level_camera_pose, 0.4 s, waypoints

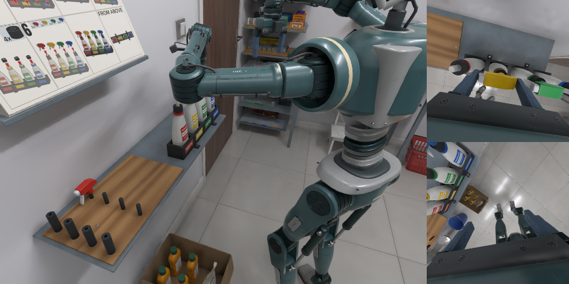R 212 256 996, 0 100 0, 87 0 49, 110. L -92 377 921, -25 96 9, 36 1 93, 79. Base. Camera 611, 0 56 83, 100 -1 0
R553564499500600500587500549110 L477594480475596509536501593079 B500500500

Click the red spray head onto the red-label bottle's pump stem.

L477594480475596507536502593085
